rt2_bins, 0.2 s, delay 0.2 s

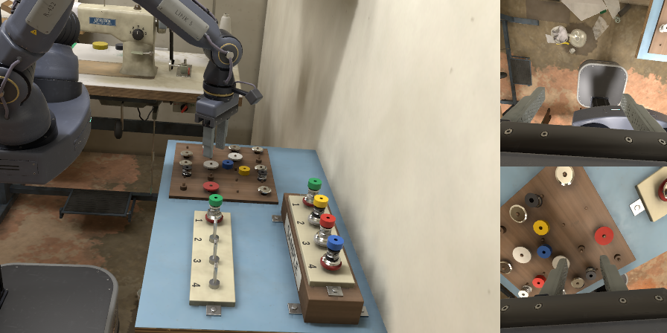R 496 -209 943, 0 -1 -100, -51 -86 0, 46. L 356 207 1123, 0 0 -100, 0 -100 0, 110. Base. Camera 430 -1270 1451, 13 88 -46, 99 -9 11

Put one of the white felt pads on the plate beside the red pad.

0 128 143 116 128 129 157 148 128 128 128 128 128 128 0 128 128 128
